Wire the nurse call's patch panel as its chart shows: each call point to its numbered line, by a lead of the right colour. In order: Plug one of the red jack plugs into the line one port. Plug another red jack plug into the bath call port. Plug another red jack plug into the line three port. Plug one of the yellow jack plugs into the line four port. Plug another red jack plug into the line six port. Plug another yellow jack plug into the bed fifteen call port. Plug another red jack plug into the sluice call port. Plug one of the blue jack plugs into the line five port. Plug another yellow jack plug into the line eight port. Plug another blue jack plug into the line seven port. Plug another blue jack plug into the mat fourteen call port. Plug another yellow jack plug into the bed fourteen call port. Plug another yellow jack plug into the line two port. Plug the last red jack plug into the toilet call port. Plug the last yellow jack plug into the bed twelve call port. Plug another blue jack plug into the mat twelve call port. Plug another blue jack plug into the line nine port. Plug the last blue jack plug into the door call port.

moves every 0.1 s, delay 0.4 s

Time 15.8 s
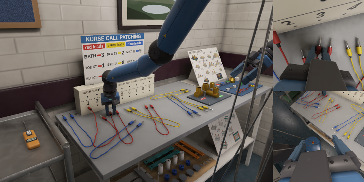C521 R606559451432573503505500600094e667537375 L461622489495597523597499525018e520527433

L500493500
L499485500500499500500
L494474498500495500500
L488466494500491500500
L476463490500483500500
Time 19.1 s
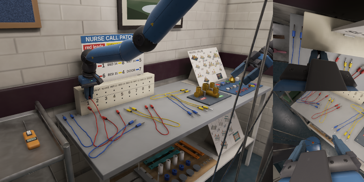C521 R606559450432573504505500600094e667537375 L432597488486597518579500562013e505516438

hold
L501500500
hold
hold
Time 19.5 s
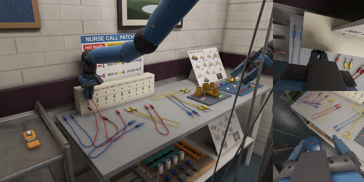C521 R606559451432573503505500600094e667537375 L432597488485597519579500562013e507518437

hold
hold
hold
hold
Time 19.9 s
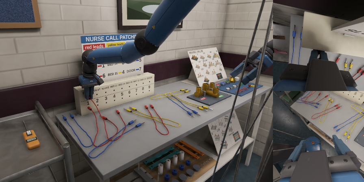C521 R606559451432573503505500600094e667537375 L432597488484597519579501562013e507519436

L501499499
L504495495
L507490491
L510486489
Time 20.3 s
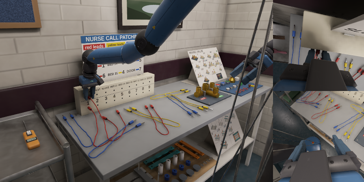C521 R606559451432573503505500600094e667537375 L433597488484597519579501562027e508519436

L514485490500501500503
L523491498501503500500
L535498506503505502500
L549505512505510503500
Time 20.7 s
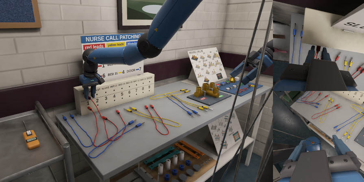C521 R606559451432573503505500600094e667537375 L434595485484597519579500562027e511522434

L559509515507514504500
L555517513508514504500
L545526510507512504500
L529534507505507502500
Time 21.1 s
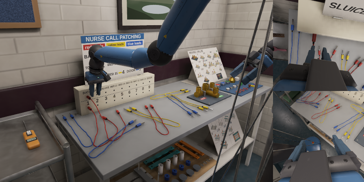C521 R606559451432573503505500600094e667537375 L445591484484596522581500558027e521529428

L515537504503503500500
L505530501501502500500
L501518500
L501508500
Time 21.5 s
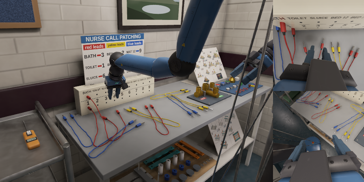C521 R606559451432573503505500600094e667537375 L467598490483592535591501541030e539536420

L501502500
hold
hold
L500504501
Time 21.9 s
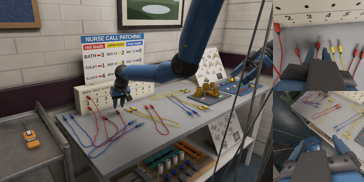C521 R606559451432573503505500600094e667537375 L471611491484591537592500538030e540536419

L499508502
L498513504
L498516505501499499500
L498515504
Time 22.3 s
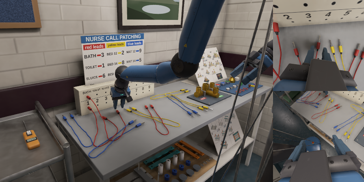C521 R606559451432573503505500600094e667537375 L471611491484591537592500538030e540536420

L499512502500500500500
L499508501
L500505501
hold
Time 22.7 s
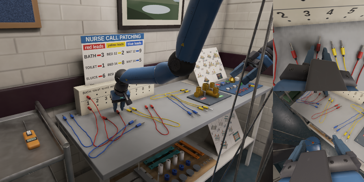C521 R606559451432573503505500600094e667537375 L471617492485591538592500539030e537535422

hold
L500500500500500500470
hold
hold
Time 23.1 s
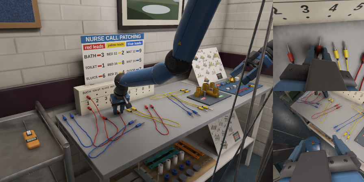C521 R606559451432573503505500600094e667537375 L470621493485591538592500539030e535535424

hold
hold
hold
L500499499
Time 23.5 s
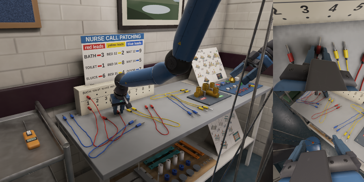C521 R606559451432573503505500600094e667537375 L470621493485591538592500539021e535535424

L499494498
L496488496500499500500
L492483496500495500500
L489481498500490500500
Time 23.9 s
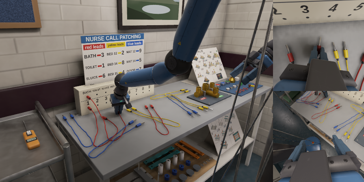C521 R606559451432573503505500600094e667537375 L470621493485591538592500539012e535535424

L485485505500485500500
L482492511500483500500
L485498512500488500500
L490501510500493500500
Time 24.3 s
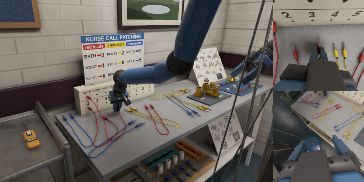C521 R606559451432573503505500600094e667537375 L468616492483591537590499544012e536535422

L496501505
hold
hold
hold
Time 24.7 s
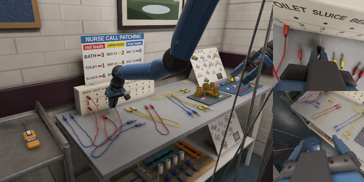C521 R606559451432573503505500600094e667537375 L462613496476591533579499561012e533534426

hold
L498500503
L496500505499501501500
L495500506
